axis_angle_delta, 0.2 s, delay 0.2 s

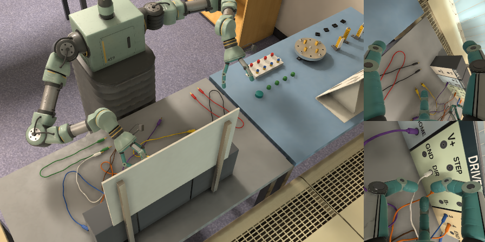R 558 -161 960, 81 24 -54, 50 -76 42, 26, tips 0 -21 133, 18 10 132, -18 10 132. L 509 380 1099, 73 -9 -67, 67 -7 74, 142, tips 0 82 147, 71 -41 147, -71 -41 147. Base. Camera 1300 -538 2317, -49 37 -79, 57 82 3

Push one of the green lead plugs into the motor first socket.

right position: -6.8 -2.1 -0.3; rotation: -0.12 0.29 0.95 19.7; gripper: 2.6; thumb: 0.0 0.0 0.0; index: 0.0 0.0 0.0; middle: -0.1 -0.1 0.0
left position: 0.0 0.0 0.0
base: 0.0 0.0 0.0
